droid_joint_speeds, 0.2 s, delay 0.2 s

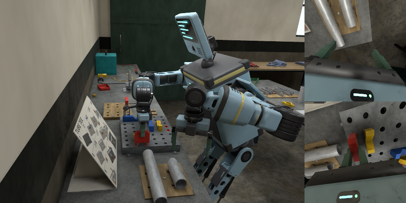R joints 112 -4 -87 73 -92 92 84, 479 97 106, 0 0 -100, -11 -99 0, 20. L joints 150 83 -110 110 -80 104 -96, 393 466 214, 0 0 -100, -82 57 0, 110. Torso joints 434. Base. Camera 742 1139 649, -27 -91 -33, -96 27 4

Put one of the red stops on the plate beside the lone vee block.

[-0.03, 0.00, -0.02, 0.00, -0.03, -0.03, 0.00, 1.00, 0.00, 0.00, 0.00, 0.00, 0.00, 0.00, 0.00, 0.00, 0.000, 0.000, 0.000, 0.00]
